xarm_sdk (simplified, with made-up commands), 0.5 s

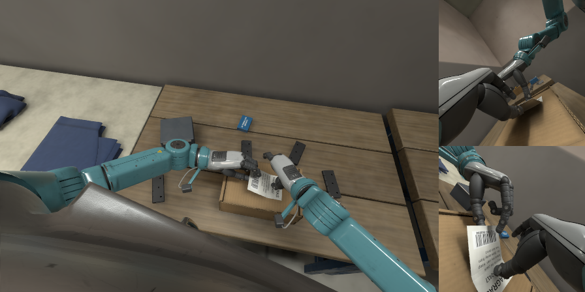R 411 -1 126, 32 27 -91, 70 59 41, 50, tips 15 3 125, 15 91 125, 6 44 74. L 368 42 140, 15 -73 -67, -28 62 -74, 10, tips 15 -29 125, 15 -64 125, 7 -43 74. Base. Head 23 57. Camera 86 26 711, 50 21 -84, 39 -92 0
right.set_servo_cartesian([411.5, -0.6, 126.4, 155.5, -0.1, 130.2])
right.set_gripper_position(442)
right.move_thumb(15.4, 2.6, 124.7)
right.move_index(14.6, 91.4, 125.2)
right.move_middle(5.7, 43.6, 74.4)
left.set_servo_cartesian([368.4, 41.6, 140.1, -132.1, -6.2, -162.6])
left.set_gripper_position(88)
left.move_thumb(15.4, -28.8, 125.0)
left.move_index(15.4, -64.2, 125.4)
left.move_middle(6.5, -43.3, 73.9)
base.move(0.0, 0.0, 0.0)
head.move(22.9, 57.2)

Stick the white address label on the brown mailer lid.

right.set_servo_cartesian([411.2, -1.6, 116.2, 154.9, 0.0, 129.9])
right.set_gripper_position(521)
right.move_thumb(16.1, -6.4, 123.1)
right.move_index(14.3, 91.7, 125.0)
right.move_middle(6.1, 43.6, 74.5)
left.set_servo_cartesian([365.7, 60.1, 152.0, -132.2, -6.2, -162.6])
left.set_gripper_position(82)
left.move_thumb(14.9, -29.0, 124.7)
left.move_index(16.1, -63.6, 125.4)
left.move_middle(6.5, -43.3, 73.8)
base.move(-0.1, 0.2, 0.0)
